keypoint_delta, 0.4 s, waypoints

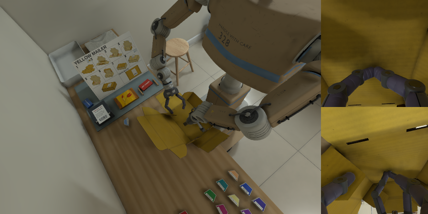R 2 898 461, 29 73 -62, 94 -9 33, 60, tips 0 -38 146, 0 38 146. L 69 932 394, -18 95 25, -82 -1 -57, 0, tips 0 5 144, 0 -5 145. Base. Camera 950, -10 88 47, 99 11 0

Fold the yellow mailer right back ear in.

R472484529512493496503488491t500501501i500500500 L503507500502501499502500499t500476485i500536475 B500500500
